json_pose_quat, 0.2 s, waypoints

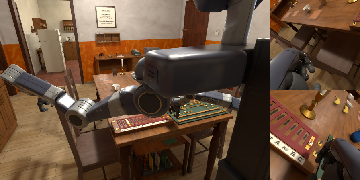R 468 -122 844, 0 0 -100, 100 6 0, 13, tips 17 27 106, 17 67 108, 6 43 74, -10 40 66, -22 39 59. L 489 588 1014, 0 -1 -100, -88 47 0, 13, tips 17 -27 107, 17 -67 108, 6 -43 74, -10 -40 66, -21 -39 60. Base. Camera -295 396 1375, 88 -30 -36, -32 -95 -1
{"right": {"position": [0.468, -0.122, 0.844], "rotation": [0.000, 0.685, 0.728, 0.002], "gripper": 0.013, "thumb": [0.017, 0.027, 0.106], "index": [0.017, 0.067, 0.108], "middle": [0.006, 0.043, 0.074], "ring": [-0.010, 0.040, 0.066], "little": [-0.022, 0.039, 0.059]}, "left": {"position": [0.489, 0.588, 1.014], "rotation": [0.002, 0.513, -0.859, 0.003], "gripper": 0.013, "thumb": [0.017, -0.027, 0.107], "index": [0.017, -0.067, 0.108], "middle": [0.006, -0.043, 0.074], "ring": [-0.010, -0.040, 0.066], "little": [-0.021, -0.039, 0.060]}, "base": [0.000, 0.000, 0.000]}

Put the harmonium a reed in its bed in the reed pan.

{"right": {"position": [0.469, -0.122, 0.844], "little": [-0.022, 0.039, 0.060]}, "left": {"position": [0.490, 0.588, 1.013], "rotation": [0.002, 0.513, -0.859, 0.002], "middle": [0.006, -0.044, 0.074]}, "base": [0.056, 0.001, 0.000]}
